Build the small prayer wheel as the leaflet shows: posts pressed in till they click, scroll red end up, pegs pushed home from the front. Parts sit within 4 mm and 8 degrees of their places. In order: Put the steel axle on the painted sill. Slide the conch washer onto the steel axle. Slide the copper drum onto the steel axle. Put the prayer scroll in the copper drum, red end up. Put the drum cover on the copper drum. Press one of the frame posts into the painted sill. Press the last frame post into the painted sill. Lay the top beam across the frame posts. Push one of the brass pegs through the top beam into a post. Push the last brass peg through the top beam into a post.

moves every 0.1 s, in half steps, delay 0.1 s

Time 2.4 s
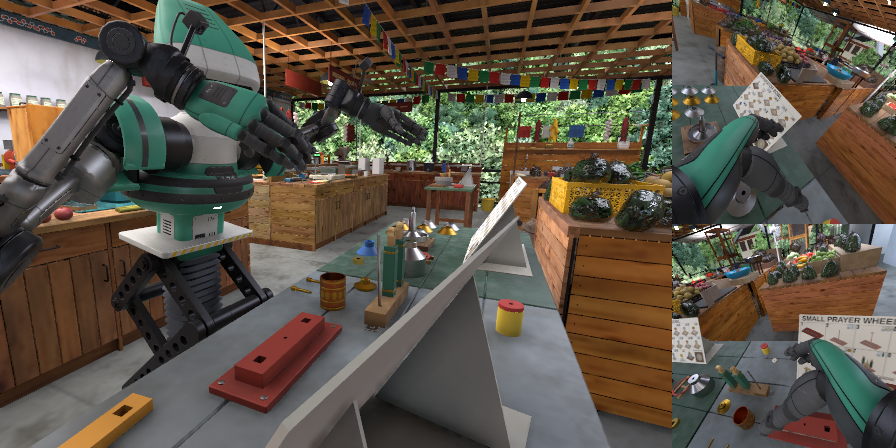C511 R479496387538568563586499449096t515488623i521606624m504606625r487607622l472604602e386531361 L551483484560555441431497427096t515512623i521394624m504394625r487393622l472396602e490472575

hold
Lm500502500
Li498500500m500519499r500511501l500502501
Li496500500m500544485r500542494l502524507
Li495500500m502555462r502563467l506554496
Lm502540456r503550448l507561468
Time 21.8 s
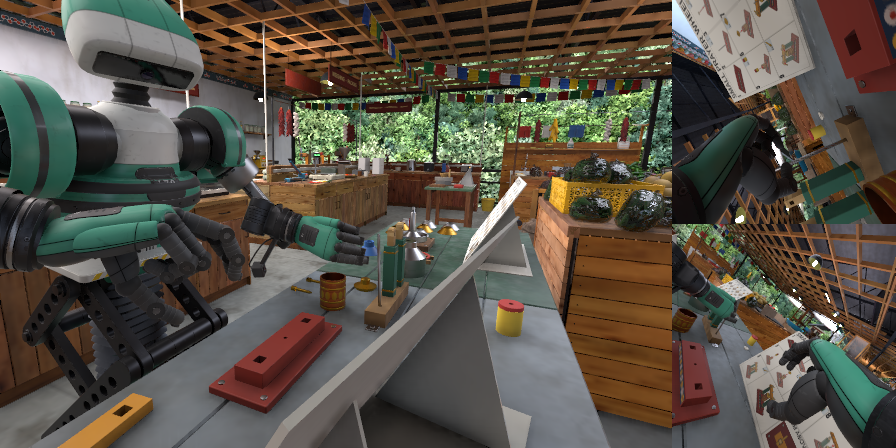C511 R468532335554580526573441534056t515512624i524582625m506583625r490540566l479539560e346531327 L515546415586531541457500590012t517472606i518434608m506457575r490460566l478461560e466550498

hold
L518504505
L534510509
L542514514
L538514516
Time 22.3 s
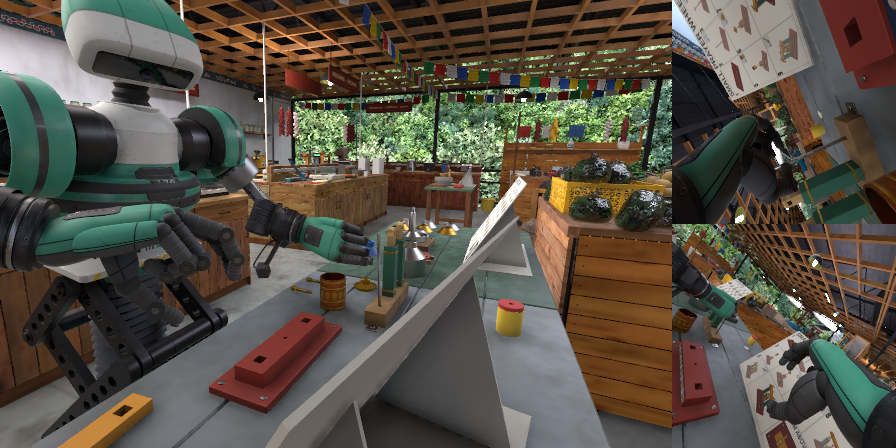C511 R468532335554580526573441534056t515512624i524582625m506583625r490540566l479539560e346531327 L518547416586531541457500590012t517472606i518434608m506457575r490460566l478461560e466550500

L530510514497502499500
L524508511
L513504506
hold
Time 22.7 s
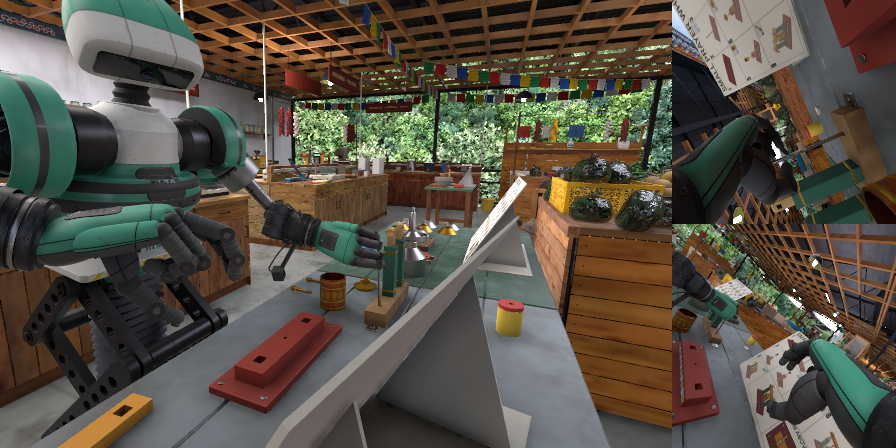C511 R468532335554580526573441534056t515512624i524582625m506583625r490540566l479539560e346531327 L525550418586531540458501591012t517472606i518434608m506457575r490460566l478461560e467548503

hold
hold
Lt500495500i500505500
hold
Li500505500
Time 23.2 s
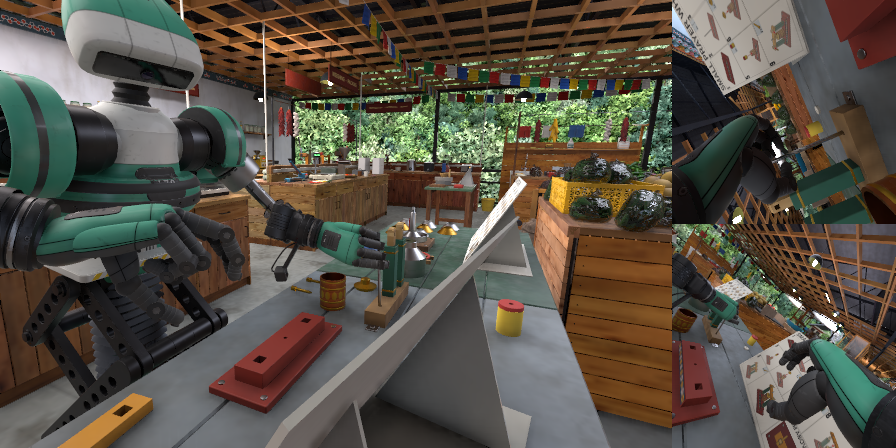C511 R468532335554580526573441534056t515512624i524582625m506583625r490540566l479539560e346531327 L526550418586531540458501591009t517470606i518436608m506457574r490460566l478461560e467548504

Li500505500
Lt500499500i500505500
Lt500498500i500505500
Lt500497500i500505500
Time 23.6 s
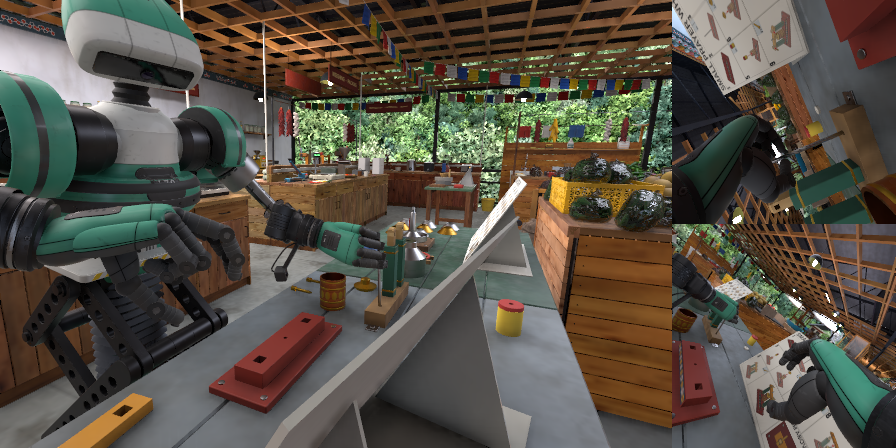C511 R468532335554580526573441534056t515512624i524582625m506583625r490540566l479539560e346531327 L526550418586531540458501591003t517467606i518442608m506457574r490460566l478461560e467548504

Lt501497500i501505500
Lt500497500i501505499
Lt500497500i501504499
Lt500497500
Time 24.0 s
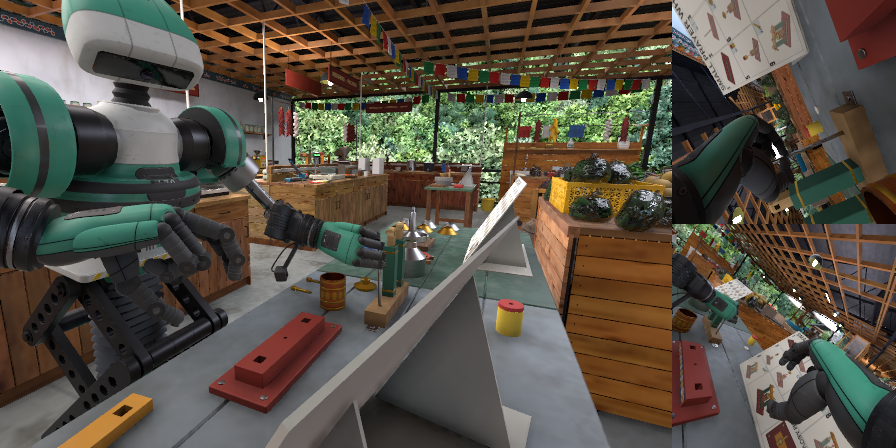C511 R468532335554580526573441534056t515512624i524582625m506583625r490540566l479539560e346531327 L526550418586531540458501591000t518464606i519447608m506457574r490460566l478461560e467548504

Lt500500499
Lt501497497i501505497m500500498r500500498l501500498
Lt501494496i501507495m500500497r500500497
Lt501493496i501507495m500500497l501499497
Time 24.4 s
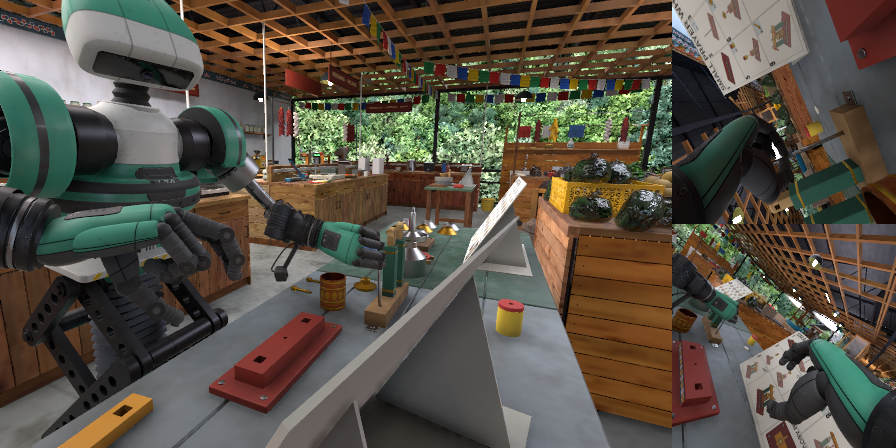C511 R468532335554580526573441534056t515512624i524582625m506583625r490540566l479539560e346531327 L526550418586531540458501591000t518464606i520448608m506457573r490460565l479461559e467548504

Lt501492496i501508495m500500497r500500497
Lm500500497r500500497l501500498
Lm500500497r500500497l500500498
Lm500500497r500500497l500500498
